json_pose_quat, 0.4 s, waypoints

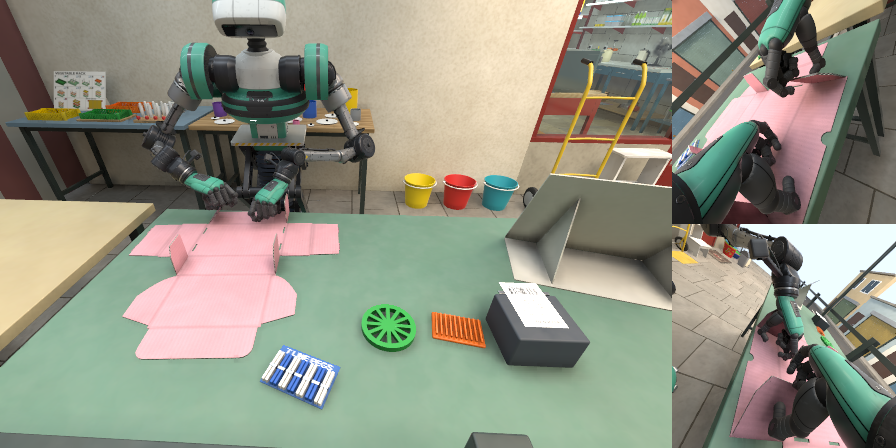R 404 -85 820, 7 27 -96, 24 93 28, 27, tips 16 17 107, 16 75 107, 6 44 74, -10 40 66, -21 39 60. L 406 41 781, 7 -6 -100, -76 65 -9, 26, tips 17 -19 106, 16 -75 107, 6 -43 74, -10 -40 66, -22 -39 60. Base. Camera 1253 250 1297, -85 2 -53, 2 100 1
{"right": {"position": [0.404, -0.085, 0.820], "rotation": [0.019, 0.127, 0.982, 0.139], "gripper": 0.027, "thumb": [0.016, 0.017, 0.107], "index": [0.016, 0.075, 0.107], "middle": [0.006, 0.044, 0.074], "ring": [-0.010, 0.040, 0.066], "little": [-0.021, 0.039, 0.060]}, "left": {"position": [0.406, 0.041, 0.781], "rotation": [0.022, -0.419, 0.907, -0.041], "gripper": 0.026, "thumb": [0.017, -0.019, 0.106], "index": [0.016, -0.075, 0.107], "middle": [0.006, -0.043, 0.074], "ring": [-0.010, -0.040, 0.066], "little": [-0.022, -0.039, 0.060]}, "base": [0.000, 0.000, 0.000]}

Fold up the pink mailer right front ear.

{"right": {"position": [0.405, -0.079, 0.791], "rotation": [0.010, 0.131, 0.990, 0.059], "gripper": 0.028, "index": [0.016, 0.076, 0.107], "middle": [0.006, 0.043, 0.074], "ring": [-0.010, 0.041, 0.066]}, "left": {"position": [0.405, 0.040, 0.768], "rotation": [0.020, -0.419, 0.906, -0.046], "gripper": 0.029, "thumb": [0.019, -0.015, 0.109], "little": [-0.021, -0.039, 0.060]}}
